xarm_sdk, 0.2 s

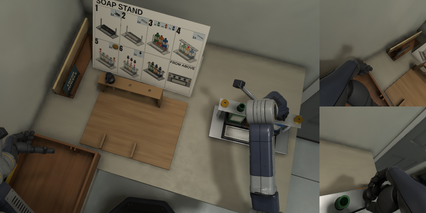R 540 -387 154, 0 1 -100, 69 -72 -1, 26, tips 14 26 124, 23 67 125, 6 66 125, -10 42 56, -22 42 51. L 340 303 197, 36 -56 -75, -44 -81 39, 96, tips 15 12 123, 21 -106 124, 4 -106 125, -13 -107 122, -28 -104 102. Base. Camera 173 -94 1072, 35 5 -94, 12 -99 -1
right.set_servo_cartesian([540.2, -387.0, 154.5, -179.7, -0.7, 43.7])
right.set_gripper_position(228)
right.move_thumb(13.6, 26.1, 124.0)
right.move_index(23.3, 67.3, 124.9)
right.move_middle(5.7, 66.3, 124.5)
right.move_ring(-10.0, 42.0, 56.3)
right.move_little(-21.8, 42.1, 51.0)
left.set_servo_cartesian([339.5, 303.2, 197.5, 152.5, -32.6, -12.9])
left.set_gripper_position(850)
left.move_thumb(15.1, 12.0, 123.1)
left.move_index(21.1, -105.7, 124.2)
left.move_middle(4.0, -106.2, 125.3)
left.move_ring(-12.5, -106.9, 121.5)
left.move_little(-28.1, -104.4, 102.2)
base.move(0.0, 0.0, 0.0)

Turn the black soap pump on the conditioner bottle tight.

right.set_servo_cartesian([542.3, -387.4, 154.6, -179.9, 0.0, 17.7])
right.set_gripper_position(96)
right.move_thumb(16.6, 37.1, 121.0)
right.move_index(22.6, 62.7, 123.9)
right.move_middle(5.8, 63.1, 123.2)
right.move_ring(-10.0, 43.0, 55.3)
right.move_little(-21.5, 42.2, 50.7)
left.set_servo_cartesian([340.2, 303.1, 197.2, 152.4, -32.6, -12.9])
